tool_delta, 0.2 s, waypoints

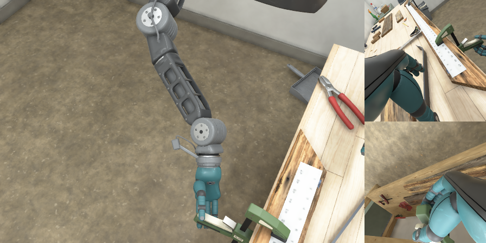R 48 850 315, -7 -5 -100, 9 99 -6, 37, tips 13 9 124, 21 60 122, 4 61 121, -12 63 120. L 385 592 410, 0 100 0, 47 0 88, 96, tips 15 12 123, 21 -106 124, 4 -106 125, -13 -107 122. Camera 1630, 0 81 59, 100 0 0

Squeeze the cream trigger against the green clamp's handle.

R500483502500500500515t502494499i500521502m500519503r500514502 L501500500
